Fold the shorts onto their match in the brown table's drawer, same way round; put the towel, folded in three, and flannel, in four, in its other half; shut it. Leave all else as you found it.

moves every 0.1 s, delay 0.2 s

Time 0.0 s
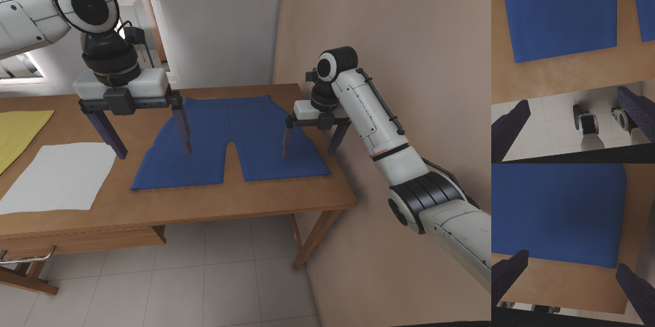C550 R546618359500600500600500509128e574578295 L451586328500600500600500508128e394528281 E496549

hold
E509500
E533501
E566503
E599505
E622506
E633506
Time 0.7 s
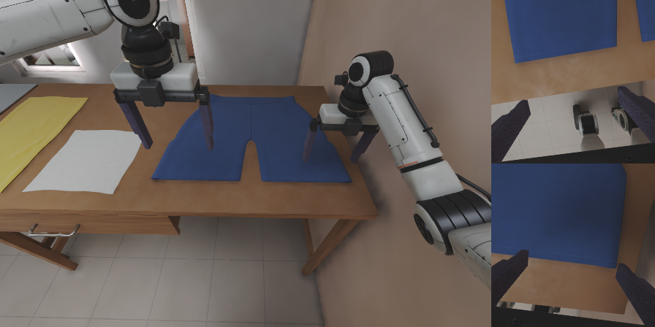C550 R574618345500600500599500486128e587578276 L475585337500600500599500486128e408527304 E509550

E628505
E609505
E577503
hold
hold
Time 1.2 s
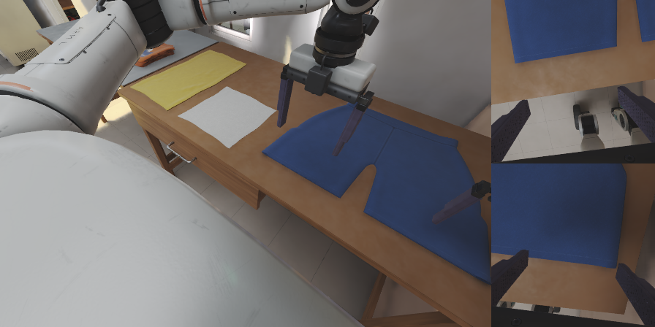C552 R628617279500600500571500430128e597578217 L543585332500600500571500430128e469527345 E545551

hold
hold
hold
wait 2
L492501504500498499500
L483503508501495498493
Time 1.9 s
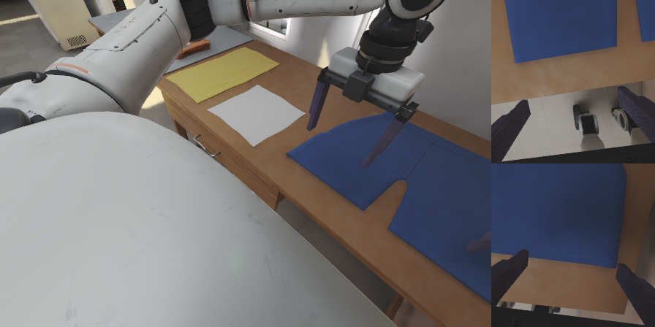C552 R631617271500600500567500425128e596578210 L549585329500600500567500426128e477527346 E549552

L472505514501492496500
L465507518501489494487
L460509520502488494500
L458510520502487494495
L459511520502487494500
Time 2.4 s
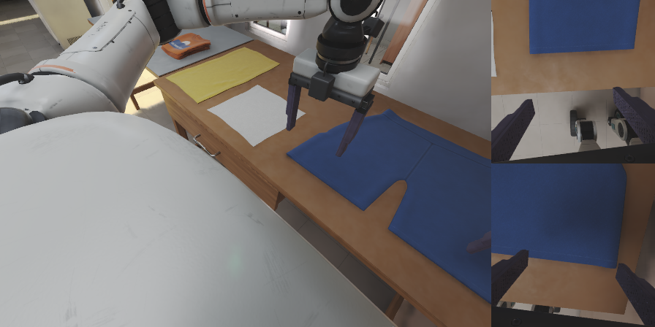C552 R631617271500600500567500425128e596578210 L534588337508600503578496437115e455530350 E549552

L459512520502487494494
L460512520502487494500
L462513520501487494495
L463514519501487494500
L464514518502487494494
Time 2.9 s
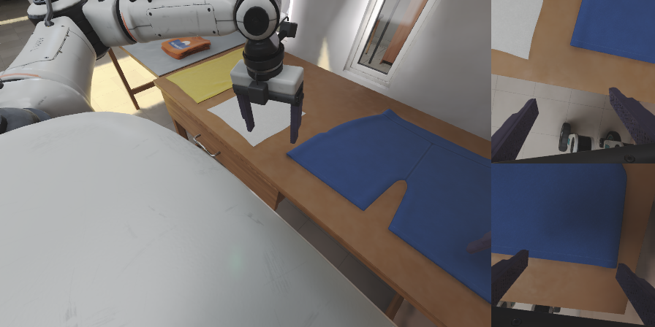C552 R631617271500600500567500425128e596578210 L512594347519598510590487458099e424535343 E549552

L465514518502487494500
L466515517502486494494
L467516517502486494500
L468516517502487493495e468501469
L469516516502487493500e472501469
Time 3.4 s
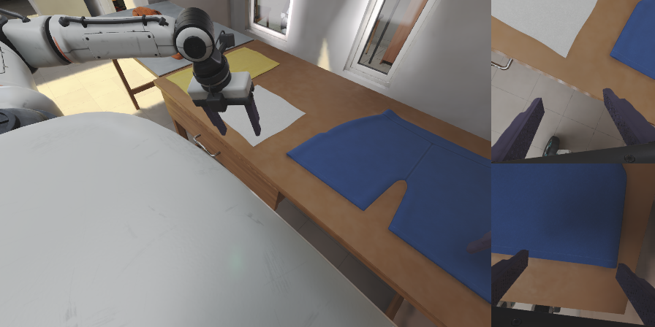C552 R631617271500600500567500425128e596578210 L493603357527594520595477481087e401536327 E549552

L471516515502487493495e476500471
L473517514502488492500e479498471
L474518514501490490497e481499470
L475519514501490488500
L476519514501490487496
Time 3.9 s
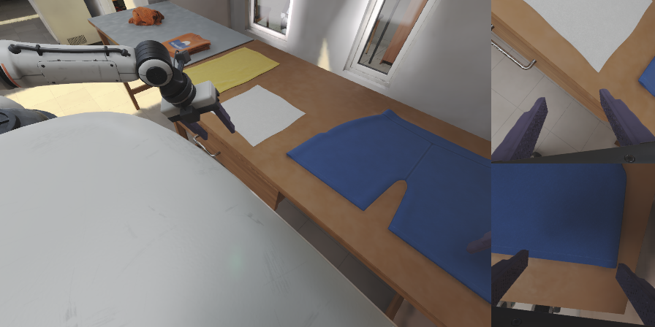C552 R631617271500600500567500425128e596578210 L477612365536589529593462501074e389536310 E549552

L477520513500491487500
L478521512500492487496
L479522512501491487500e495506486
L478523512501491487496e496511488
L478523513501491487500e496521486
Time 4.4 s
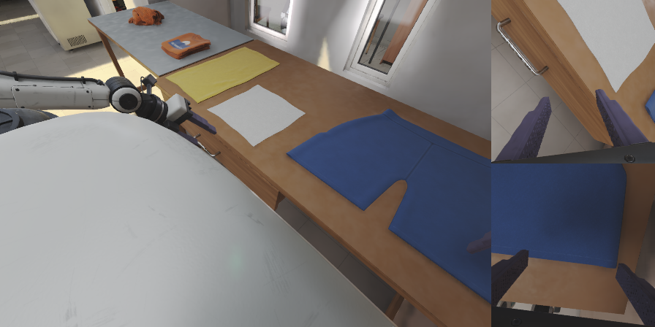C552 R631617271500600500567500425128e596578210 L465623372551578538579441516066e384536299 E549552

L478524513501490488496e496537478
L480525512501490488500
L481527510500491488496
L483528510500492487500
L485527509501492487497
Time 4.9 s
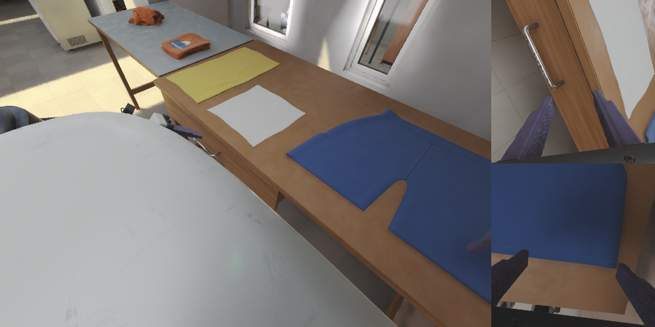C552 R631617271500600500567500425128e596578210 L454637379560564549558424528054e384559286 E549552

L489524507501493489500
L491520506500494492500
L493514504500495495500
L495508502500497497500e506509498
L498503501500498498500e501502501
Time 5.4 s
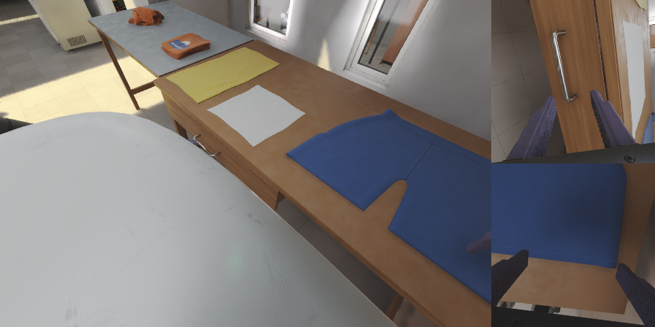C552 R631617271500600500567500425128e596578210 L448649382565551557539414533051e394582277 E549552

hold
hold
hold
L500503505500500500497
L500507511500500500494
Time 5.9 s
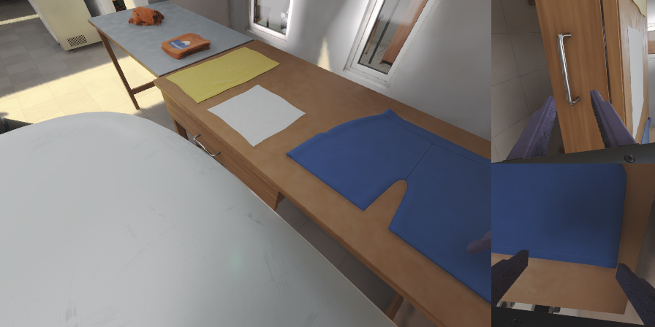C552 R631617271500600500567500425128e596578210 L447650383565550558537413534051e394582277 E549552

L501512517
L502515521500500501490
L506516523e519516521
L510517521500500501495e524520519
L514517519500500500500e527521517
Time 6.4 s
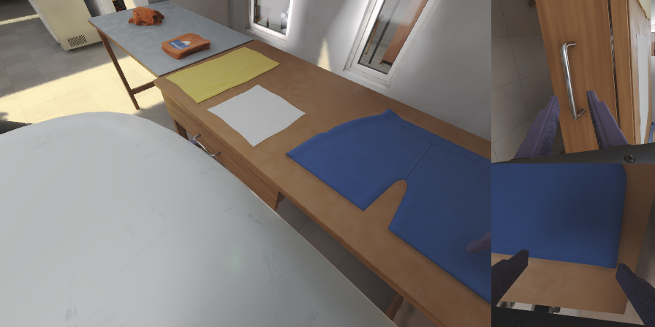C552 R631617271500600500567500425128e596578210 L448656392565550558537413533041e401589286 E549552

L516516517500500500496e526519515
L515513515e523514514
L511510513e518509513
L506505507e510504508
L502502502e503501502
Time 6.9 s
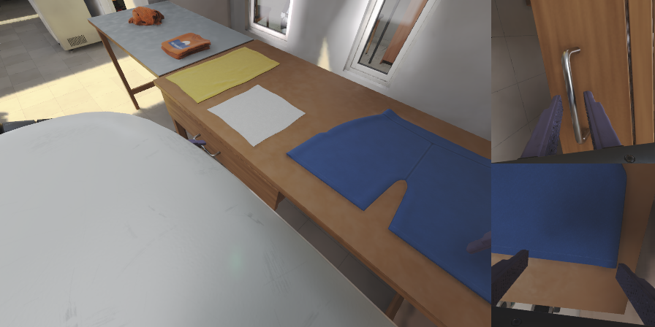C552 R631617271500600500567500425128e596578210 L456664401565550558537413533032e414598294 E549552

hold
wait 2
L501500501499500500468
hold
L501501501
hold
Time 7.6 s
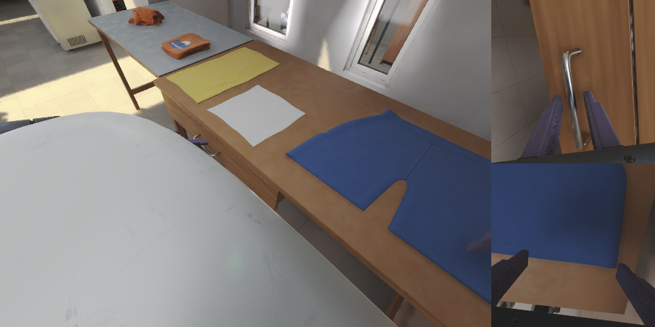C552 R631617271500600500567500425128e596578210 L457664401565550557537414534032e415598295 E549552

hold
L500500500
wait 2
L499499499
L495499496
L490499492
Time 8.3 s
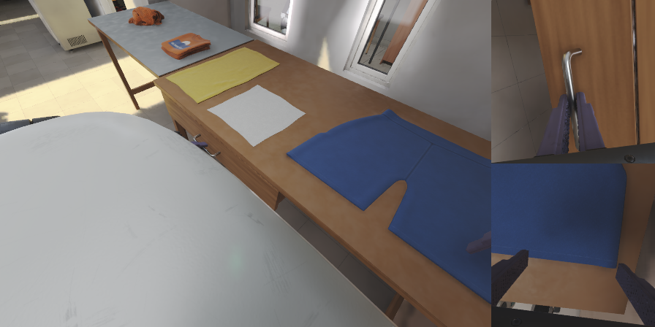C552 R631617271500600500567500425128e596578210 L457665401565551557537414534011e415598295 E549552

L485499487
L482499484
L481499483
L480499483
L480499483
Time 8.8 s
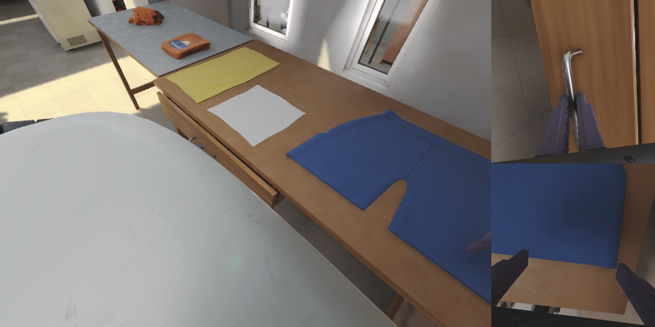C552 R631617271500600500567500425128e596578210 L451665396565550557537414534011e410597289 E549552

L480499483
L480500484
L480500484
L480500484
L480500484
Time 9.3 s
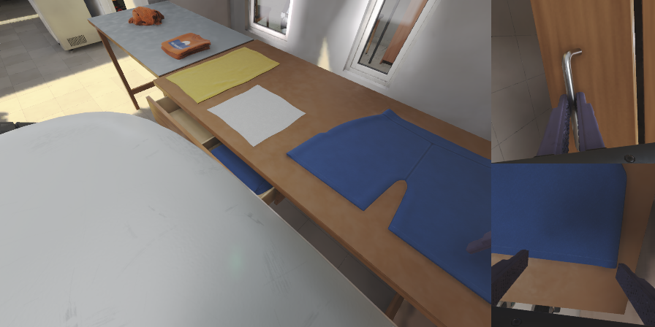C552 R631617271500600500567500425128e596578210 L441665387565550557537414534011e403592283 E549552

L479500484
L479500483
L479500483
L479500484500501501500
L479500484
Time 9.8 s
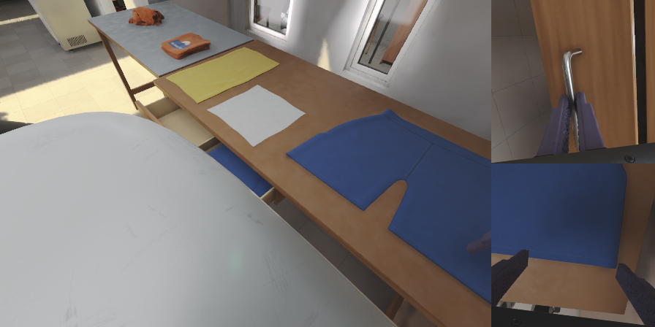C552 R630617271500600500567500425128e596578210 L431665377565550557537413534011e398587278 E549552

L479500484
L479500484
L480500485
L482500488
L486500492
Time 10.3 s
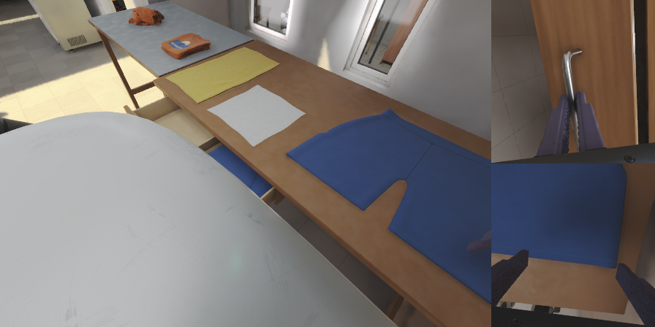C552 R630617271500600500567500425128e596578210 L421665369565550557537414534011e394583274 E549552

L489500495
L492500498
L495500500
hold
hold
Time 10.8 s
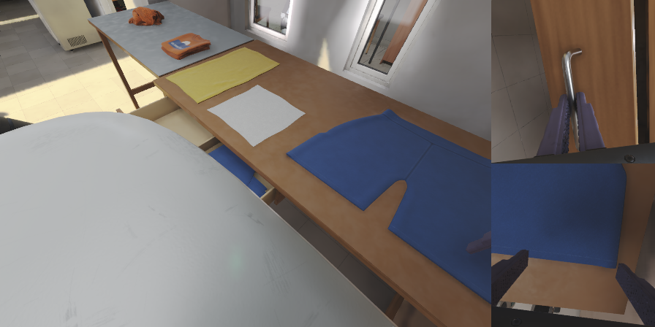C552 R630617271500600500567500425128e596578210 L417665365565550557537414534011e393581274 E549552

L496500500e496494505
L494500499500500502500
L493500497
L492500497499500502500
L492500497499500503500
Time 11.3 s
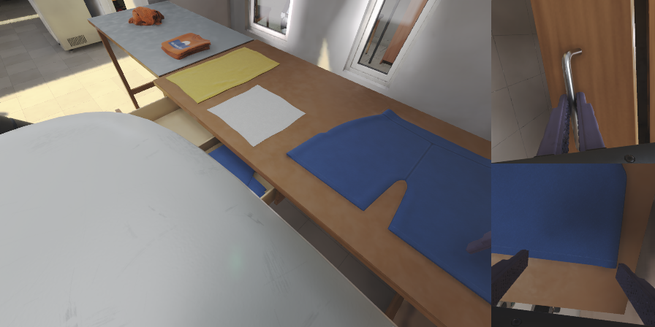C552 R631617271500600500567500425128e596578210 L416665364565551557538414535011e392579274 E549552

L492500497499500503500
L492500497
L492500497500500503500
L492500497499500503500
L492500497499499503500
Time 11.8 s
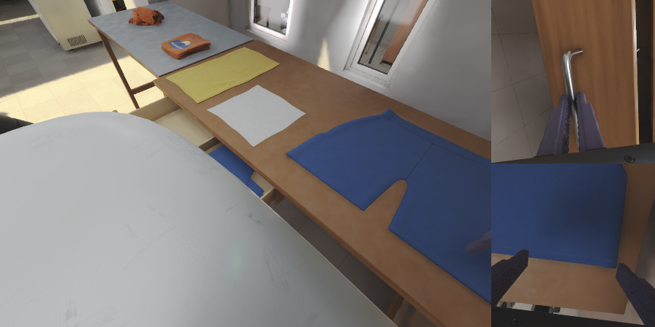C552 R631617271500600500567500425128e596578210 L414665361564554555540416536011e390577273 E549552

L492500497500499503500
L491500497500499503500
L491500497499500503500
L492500497499499504500
L492500497
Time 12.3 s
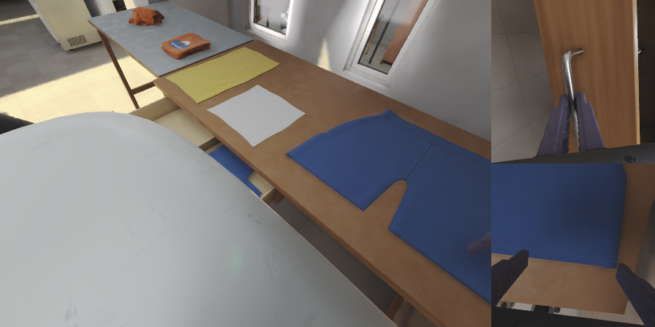C552 R630617271500600500567500425128e596578210 L411665359563557553542418539011e389575273 E549552

L492500497500500503500
L491500497500500503500
L492500497500500503500
L492500497500499503500
L491500497500499504500
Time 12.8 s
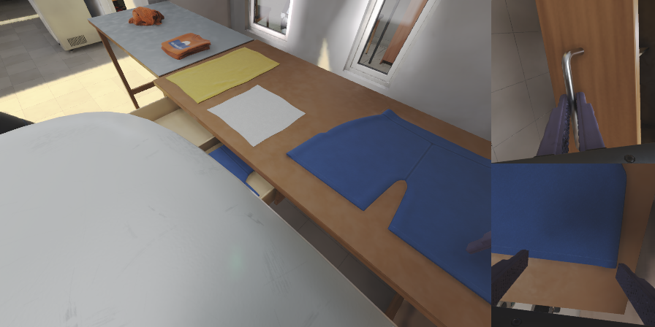C552 R631617271500600500567500425128e596578210 L409665357561559552544420540011e388573271 E549552

L491500497499499504500
L491500497
L492500497500500503500
L492500497500500503500
L491500497500500503500
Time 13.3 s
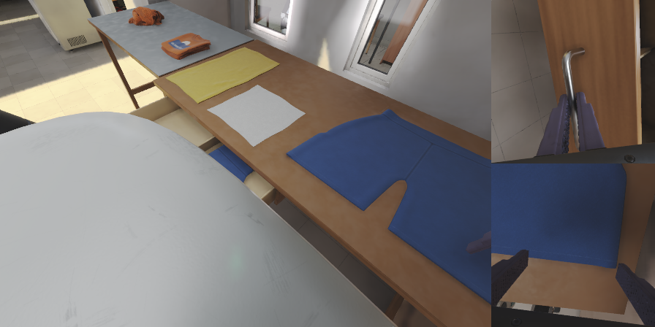C552 R631617271500600500567500425128e596578210 L406665355559562551546422542011e387571270 E549552

L491500497500500504500
L491500497499499504500
L492500497
L492500497500500503500
L491500497500500504500
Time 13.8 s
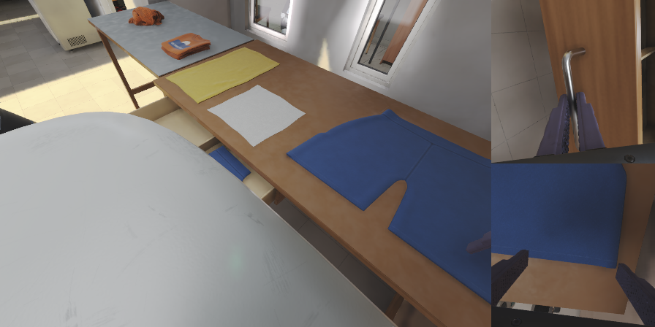C552 R631617271500600500567500425128e596578210 L404665353558565549548424544011e386569270 E549552

L491500497500500504500
L491500497500500504500
L491500497
L491500497500500504500
L491500497
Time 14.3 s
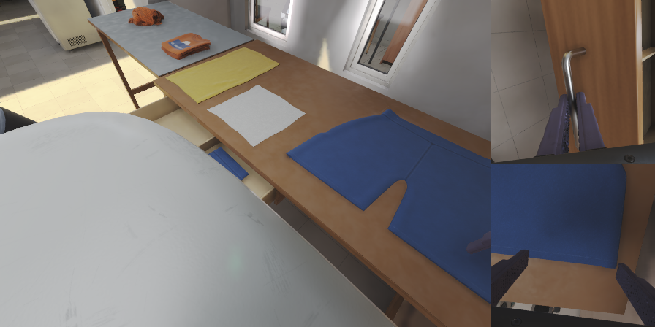C552 R631617271500600500567500425128e596578210 L402665351556568548550426546011e385567269 E549552

L491500497500500504500
L491500498500500504500
L492500498500500504500
L491500497500499504500
L491500497500499504500
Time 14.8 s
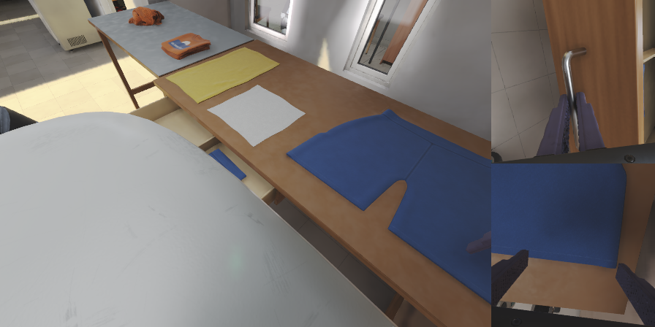C552 R631617271500600500567500425128e596578210 L399665349555570546552429548011e384565269 E549552

L491500497
L491500497
L491500497
L491500497
L491500497
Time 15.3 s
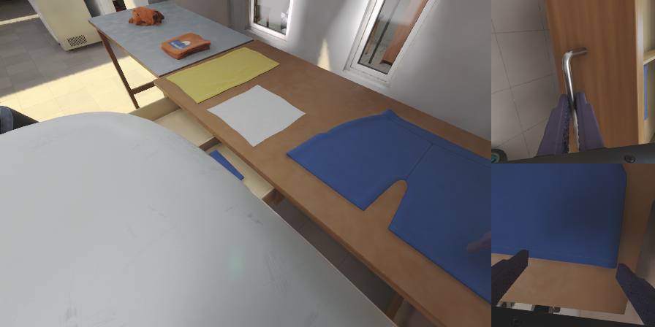C552 R630617271500600500567500425128e596578210 L397665346553571545552430549011e384564268 E549552

L491500497e498496500
L491500497
L491500497
L492500498
hold
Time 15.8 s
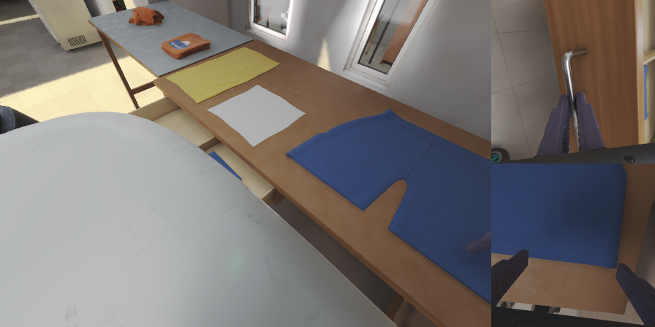C552 R630617271500600500567500425128e596578210 L395665344553571545552430549011e384563267 E549552

L495500501
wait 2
L494500500
L492500499500500503500
L491500497
L491500497500500503500
L491500497
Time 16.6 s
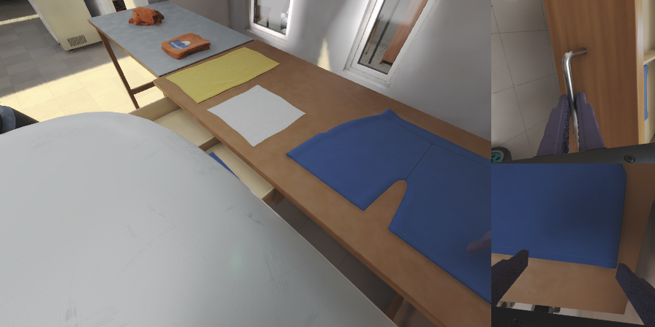C552 R630617271500600500567500425128e596578210 L394665343553572545553431549011e384563267 E549552

L491500497500500503500
L491500497
L491500497500500504500e497494501
L491500497
L491500497
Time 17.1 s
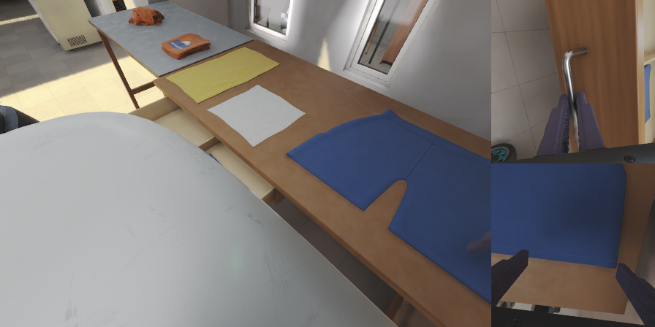C552 R631617271500600500567500425128e596578210 L391665341552573544554432550011e383562267 E549552

L491500497501500503500
L491500497500500504500
L491500497
L491500497
L491500497501500503500
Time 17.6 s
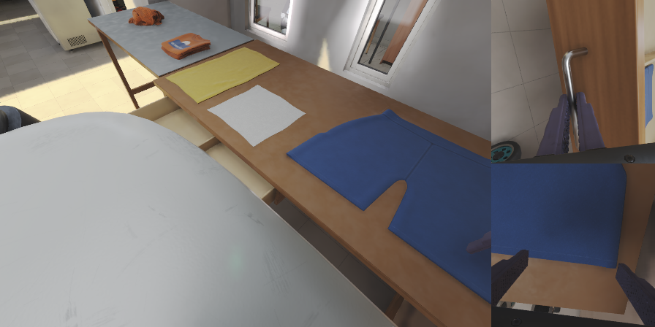C552 R631617271500600500567500425128e596578210 L389666339550575542555434551011e383560267 E549552

L491500497500500504500
L490500497
L490500497
L491500498501500503500
L491500498e499494499
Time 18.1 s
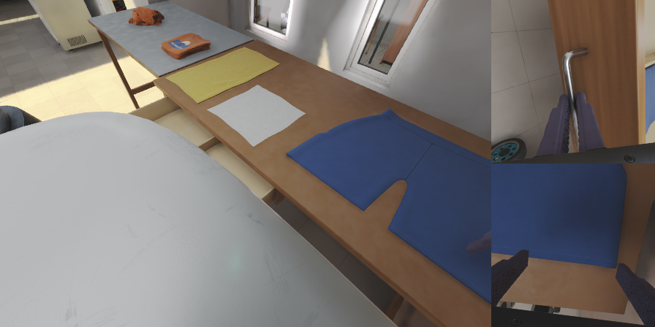C552 R630617271500600500567500425128e596578210 L386666336549577541556436552011e382560266 E549552

L491500497500500504500
L490500497
L490500497
L490500497501500503500
L492500498500500504500
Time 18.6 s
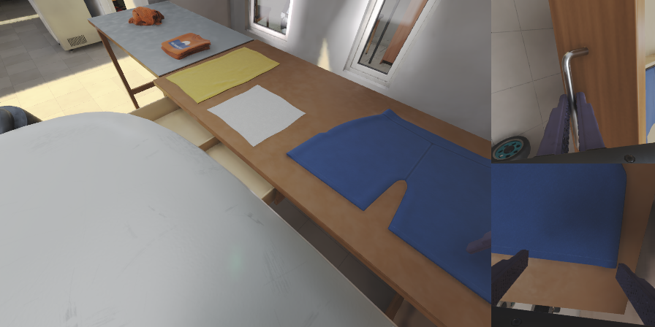C552 R630617271500600500567500425128e596578210 L384666335548578540557437553011e382558266 E549552

L493500500
hold
hold
L500500500500500500500
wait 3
L500500500500500500524
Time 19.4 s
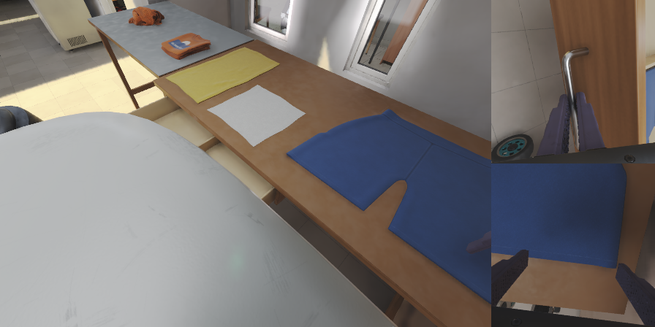C552 R631617271500600500567500425128e596578210 L383666333547579539558438554011e382557266 E549552

hold
hold
hold
hold
hold
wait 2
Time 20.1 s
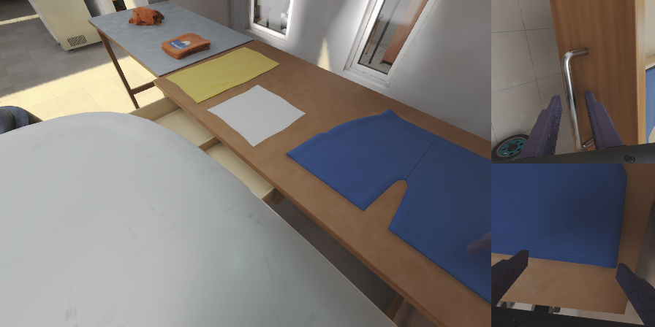C552 R631617271500600500567500425128e596578210 L383666334547579539558438554035e382557266 E549552

R500499505501500499496 L494498498501500502500
R500499511503501497486 L489496496501500503500
R499498518504501494500 L488493493500500503500e497488499
R499498524505501493476 L489489492498500503503
R499497527506502492500 L491486492498500503500
R499497527507502492491 L493483493498500503505
R499497526507501492500 L496480496498501503500
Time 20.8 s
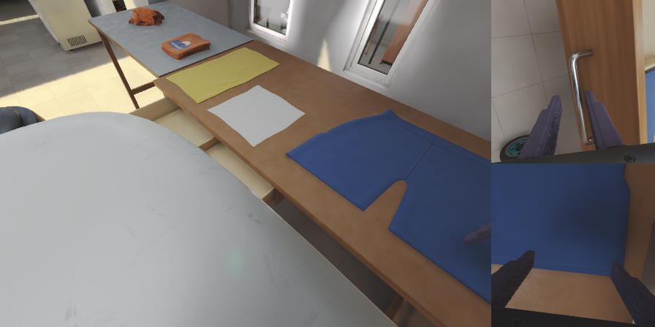C552 R630617280509599507565499424104e594579213 L378662330543582539561442554035e380550264 E549552

R499497525506501492492 L499478499498502504500
R499497524506502493500 L504475502498503505500
R499497523506502493491 L507472503499504506503e499462505
R499497521506501493500 L510471504499504506500e501461506
R499497521506501493493 L511470505499503506500e504460505
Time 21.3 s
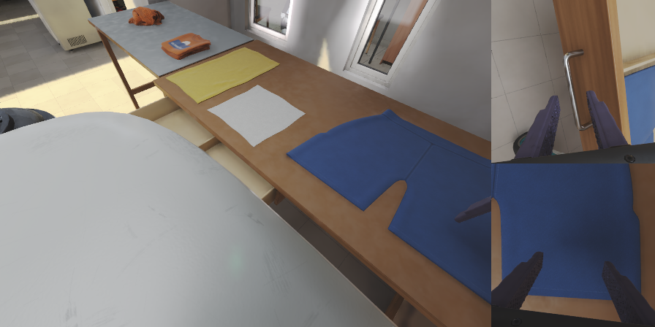C552 R630615294523596517563499422078e591580217 L378650329537586534567449554043e379533264 E549552

R499497521505501493500 L512472506499504506500
R500497521505501494493 L512475507499505505504
R500497520505501494500 L513477509499506504500
R499497519505501494492 L515478510499506504500
R499497519505502494500 L517479512499506505500
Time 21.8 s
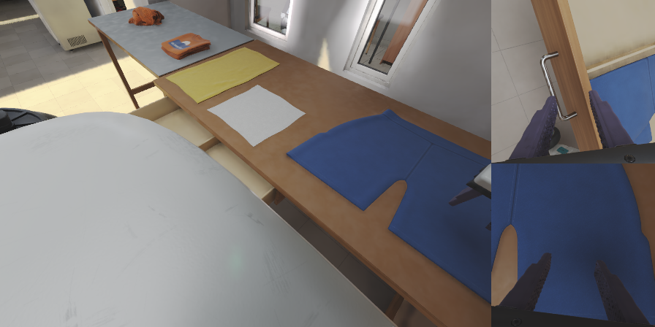C552 R629613305535590526561499421064e587581221 L384635333529591529577459550047e382514269 E549552

R499497518505501494496 L518480513500506505503
R499497515504501495500 L517484512500506504500
R499498512503501496500 L514488510500505503500
R500498509502500497500 L510492508
R500499505502500498500 L507495505500502501500
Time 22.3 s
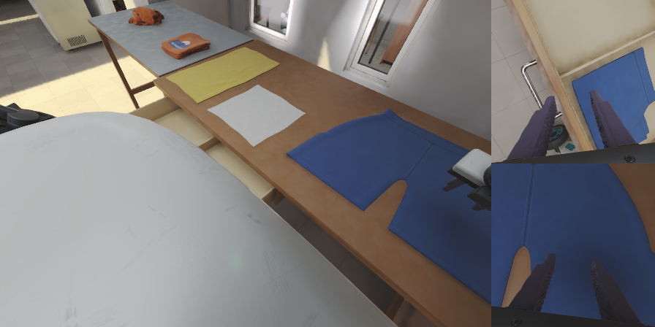C552 R628612314545584532559500419052e584582224 L393624339524594525585467541050e387502277 E549552

hold
hold
R500500500
hold
hold
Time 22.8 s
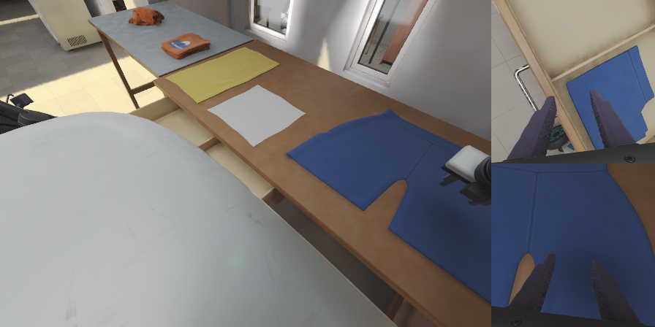C552 R628611316547582534558500419052e584582224 L395623341523594524587469539050e388500278 E549552

L503501500499500499500
L510503500498502498500
L520506500497505497500
L530509499495507495500
L540511497494510494500e497512517
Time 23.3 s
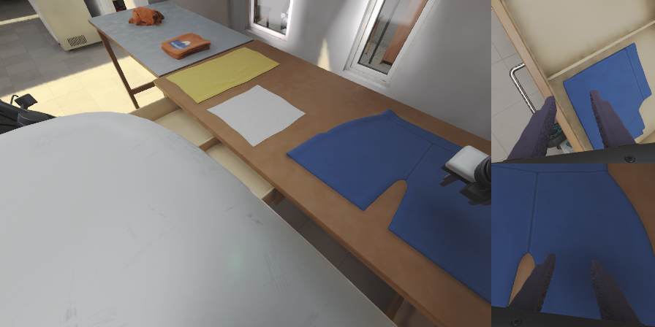C552 R628611316547582534559500419052e584582224 L399624341527594521587467537050e388501281 E549552

L549512494492512493500e497516521
L556512491491514492500e498518525
L560512487490517492500e499521529
L564509482489520492500e501524532
L565507477488521493500e505526536
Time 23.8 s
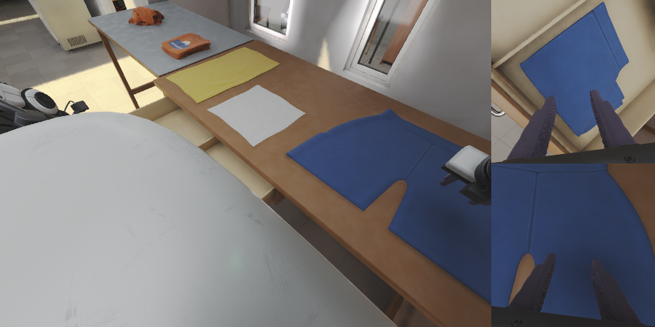C552 R628611316547582534559500419052e584582224 L427630337542591498589460521050e387510293 E549552

L564504474488523495500e508528537
L561501472489525496500e512530539
L557498470490526498500e516530539
L551497470492527500500e521530540
L546495472495528501500e526529539
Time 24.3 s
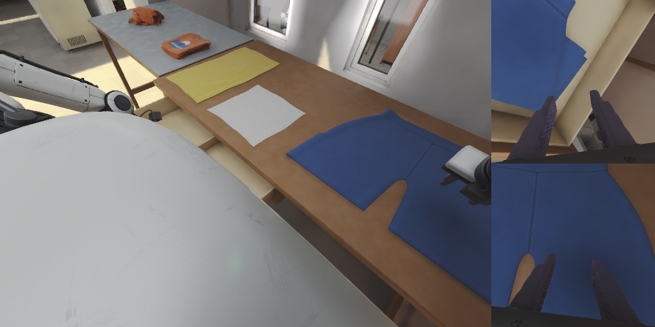C552 R628611316547582534558500419052e584582224 L460632323539583460588453490050e392525314 E549552

L542494476498527502500
L537494479501526503500
L535492485505526503500
L534491490508524503500
L533490494510522502500
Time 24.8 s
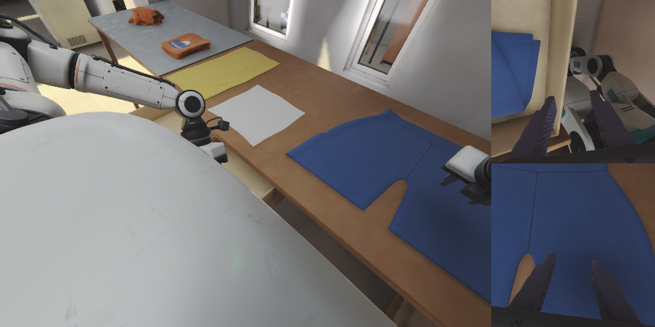C552 R628611316547582534558500419052e584582224 L483629311510584446574458448050e409540334 E549552

L533490498513519501500
L534488500514517500500
L535486502515515499500
L534485503515512498500e543509511
L533485503514509497500e539508508
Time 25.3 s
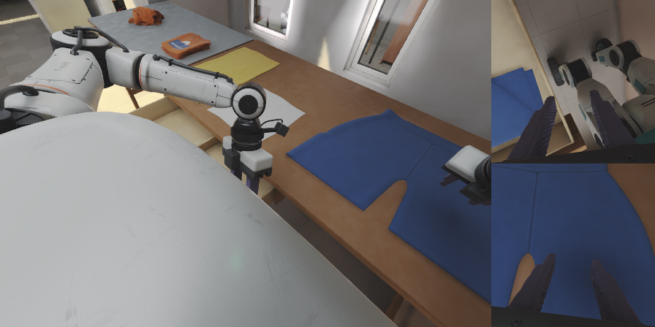C552 R628611316547582534558500419052e584582224 L501622310492594468551476417050e434548345 E549552

L531485502513507496500e534505506
L529484502512506495500e532504503
L525485500511505495500
L520487500509503496500
L516489500506502496500
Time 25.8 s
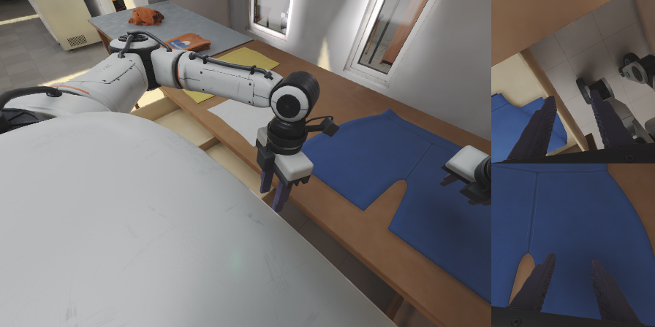C552 R628611316547582534558500419052e584582224 L517614311496600493538495408050e452551348 E549552

L511492500504502497500e512502499
L506496499
hold
hold
hold
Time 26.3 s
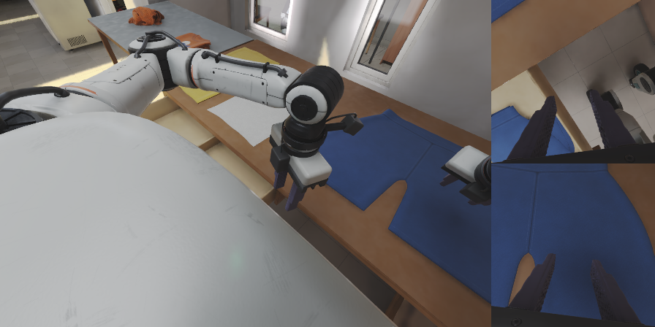C552 R628611316547582534559500419052e584582224 L523610311500600500535500407050e458551349 E549552

E493501
E472503
E441506
L500500500501500500500 E407509
E379511
E361512
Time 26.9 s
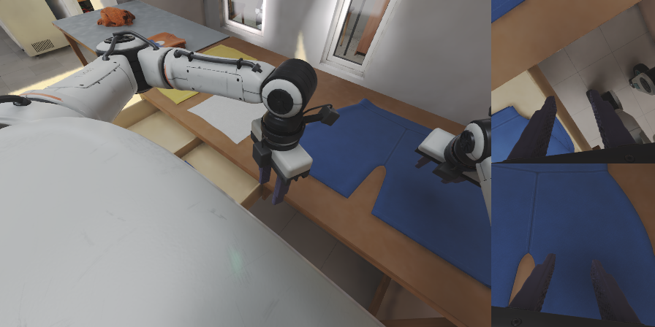C553 R608611341539582542574500433052e584581242 L506610314500600500554500416050e435550338 E537553

E356513
E365512
E386510
E417507
hold
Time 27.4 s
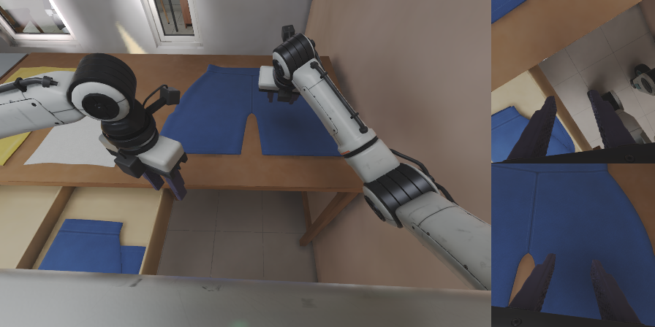C557 R508610386501582558600500499052e555580295 L449609297500600500596500473050e381549268 E495556

hold
hold
hold
hold
hold
